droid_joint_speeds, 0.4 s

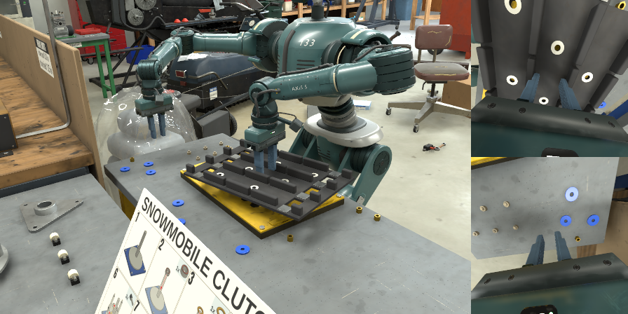R joints 95 45 -101 93 94 -83 -47, 499 -229 100, -1 0 -100, 100 7 -1, 22. L joints 107 52 -113 122 94 -76 -8, 378 200 97, 0 -1 -100, 97 26 -1, 40. Torso joints 311. Base. Camera 979 1039 585, -48 -78 -40, -84 54 -5

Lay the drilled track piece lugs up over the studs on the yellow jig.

[0.01, 0.00, 0.00, 0.00, 0.00, -0.01, 0.00, 0.80, -0.05, -0.46, 0.09, -0.01, 0.04, 0.05, -0.09, 0.54, -0.004, 0.000, 0.000, 0.000]
